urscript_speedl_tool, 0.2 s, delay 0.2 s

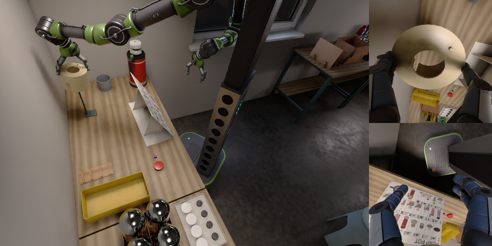R 148 744 1083, 0 100 0, 81 0 -58, 92, tips 0 -55 146, 12 54 147, -12 54 147. L -534 670 932, -10 99 -4, 85 11 52, 126, tips 0 70 145, 12 -76 145, -12 -76 145. Base. Camera 1041, 8 74 67, 99 -11 0

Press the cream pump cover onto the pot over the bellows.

speedl(in_tool([0.000, 0.000, 0.000, 0.00, 0.00, 0.00]), a=5) # right
rq_move(69) # right
set_thumb([0.000, 0.000, 0.000]) # right
set_index([0.000, 0.000, 0.000]) # right
set_middle([0.000, 0.000, 0.000]) # right
speedl(in_tool([0.155, 0.071, -0.009, 0.06, 0.13, 1.14]), a=5) # left
rq_move(24) # left
set_thumb([0.000, 0.000, 0.000]) # left
set_index([0.000, 0.000, 0.000]) # left
set_middle([0.000, 0.000, 0.000]) # left
set_base([0.000, 0.000, 0.00])
